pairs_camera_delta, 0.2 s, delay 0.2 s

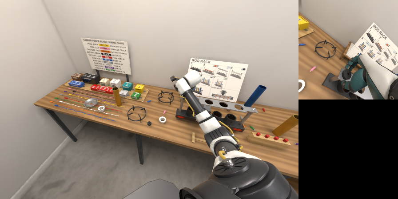R 245 -31 796, 1 75 67, 31 -64 71, 37, tips 15 20 124, 24 72 126, 6 73 126, -10 41 61, -21 40 55. Base. Head -28 42. Camera 763, 0 -74 -67

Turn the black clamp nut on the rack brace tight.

position x=+0 y=+0 z=-1 rotation rx=-0.2 ry=-34.9 rz=-30.3 grip=+1 thumb thumb_x=+0 thumb_y=+0 thumb_z=+0 index index_x=+0 index_y=+0 index_z=+0 middle middle_x=+0 middle_y=+1 middle_z=+0 ring ring_x=+0 ring_y=-1 ring_z=+5 little little_x=+0 little_y=-1 little_z=+4 | base forward=+0 left=+0 turn_left=+0.0
